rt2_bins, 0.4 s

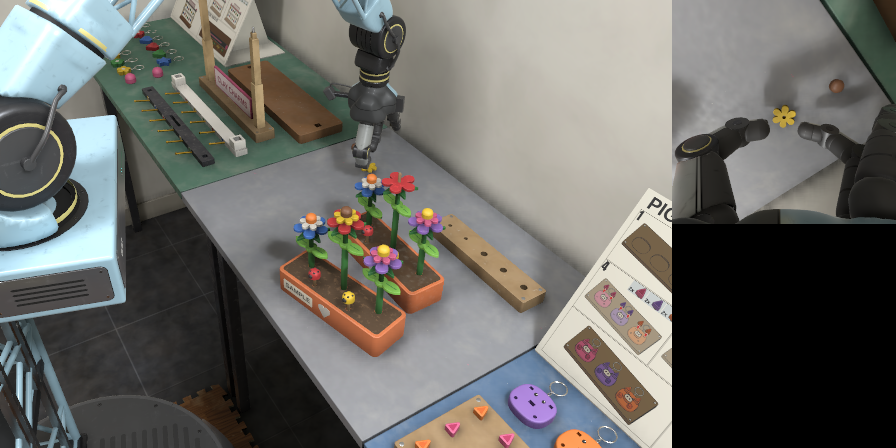R 655 384 36, -1 0 -100, 53 85 0, 34, tips 0 -30 158, 30 123 159, 0 27 160, -30 125 156. Camera 276 -736 794, 21 75 -63, 97 -25 2

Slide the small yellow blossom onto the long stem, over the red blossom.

0 128 129 114 128 128 128 198 128 128 128 128 128 128 128 128 128 128 128 128
